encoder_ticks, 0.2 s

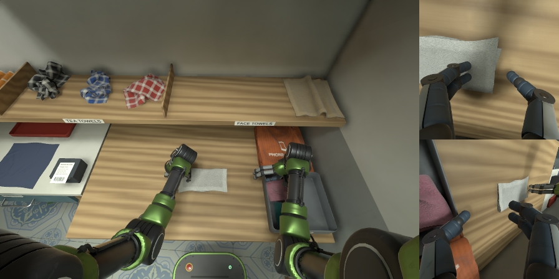R joints 15 5 94 -1 -98 -105, 476 -242 140, 0 63 -78, 1 78 63, 68, tips 0 -43 146, 12 42 147, -12 42 147. L joints -16 11 74 -34 -95 -74, 509 154 57, 0 -9 -100, 1 100 -9, 62, tips 0 40 145, 12 -39 146, -12 -39 146. Torso joints 773. Base. Head 0 54. Camera 101 6 968, 58 0 -81, 0 -100 0
2223,2100,3116,2035,931,852,68,0,-43,146,12,42,147,-12,42,147,1868,2175,2886,1662,970,1202,62,0,40,145,12,-39,146,-12,-39,146,773,0,0,2048,2048,2668

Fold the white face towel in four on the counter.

2218,2088,3138,2034,924,857,68,0,-43,146,12,42,147,-12,42,147,1872,2161,2908,1663,969,1195,63,0,41,145,12,-39,146,-12,-40,146,772,12,-13,2048,2048,2668
